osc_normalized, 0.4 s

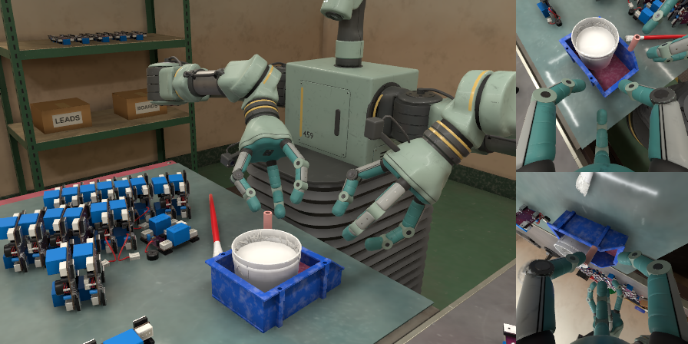R 450 243 94, 33 64 -69, -94 32 -15, 55, tips 0 -36 146, 30 17 146, -31 18 147. L 425 385 102, 54 -40 -74, -17 -91 37, 57, tips 0 36 147, 31 -18 147, -32 -18 146. Camera 894 759 410, -58 -73 -36, -79 62 0

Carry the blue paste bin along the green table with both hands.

[-0.096, -0.075, 0.378, 0.000, 0.000, 0.000, 0.22, 0.000, 0.000, 0.000, 0.000, 0.000, 0.000, 0.000, 0.000, 0.000, -0.092, 0.059, 0.318, 0.000, -0.004, 0.003, 0.20, 0.000, 0.000, 0.000, 0.000, 0.000, 0.000, 0.000, 0.000, 0.000]
